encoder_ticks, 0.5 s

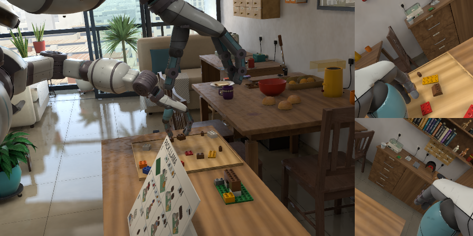R joints 18 123 22 119 103 -59 43, 600 -348 506, 0 0 -100, 100 0 0, 119, tips 21 -14 152, 30 130 154, 6 130 155. L joints 98 77 -88 113 54 -54 53, 683 422 117, 0 -1 -100, -100 -8 0, 46, tips 21 -25 153, 33 -91 154, 9 -91 155. Torso joints 487. Base. Camera 391 -1149 684, 17 94 -30, 98 -21 -7
2253,3449,2304,3397,3218,1379,2537,119,21,-14,152,30,130,154,6,130,155,3162,2921,1045,3334,2658,1429,2651,46,21,-25,153,33,-91,154,9,-91,155,487,0,0,2048

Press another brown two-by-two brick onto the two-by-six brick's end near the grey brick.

2252,3450,2304,3396,3218,1379,2537,119,21,-14,152,30,130,154,6,130,155,3106,3009,1047,3282,2694,1535,2562,46,21,-24,153,33,-91,154,9,-92,155,487,0,0,2048
